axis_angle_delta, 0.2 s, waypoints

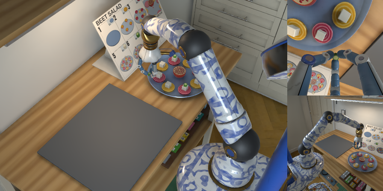R 550 -222 76, -1 1 -100, 0 100 1, 11, tips 0 -12 146, 12 7 146, -13 7 146. Base. Camera -30 672 1127, 38 -55 -75, -82 -57 0

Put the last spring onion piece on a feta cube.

position: -1.2 -3.8 -0.5; rotation: -1.00 0.03 -0.02 0.2; gripper: 0.0; thumb: 0.0 0.5 -0.2; index: -0.6 -0.4 -0.3; middle: 0.6 -0.4 -0.3
base: 0.0 0.0 0.0
